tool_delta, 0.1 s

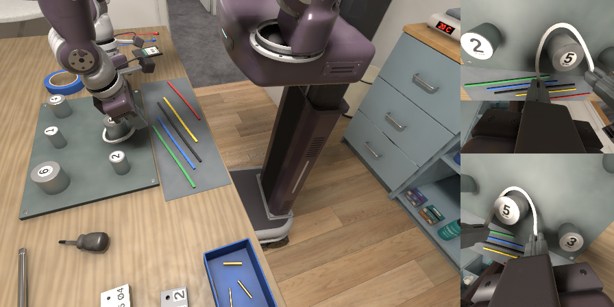R -267 434 543, 13 98 -18, -79 21 58, 4. L -197 423 449, 21 95 25, -36 -17 92, 4. Base. Camera 1317, 5 76 64, 100 -6 0

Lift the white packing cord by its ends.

R492500504502504494496 L497514506497496480496 B500500500
